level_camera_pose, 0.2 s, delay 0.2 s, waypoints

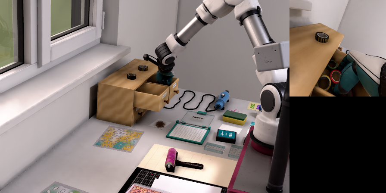R 116 723 2017, -16 98 6, 35 0 94, 32, tips 15 15 124, 14 79 126, 6 44 74, -10 40 66. Camera 831, 3 35 94, 100 -7 0
R529681754484598506535500594032t500500500i500500500m500500500r500500500

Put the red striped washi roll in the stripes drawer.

R529675754484599506535500594032t499499500i500501500m500500501r500501500
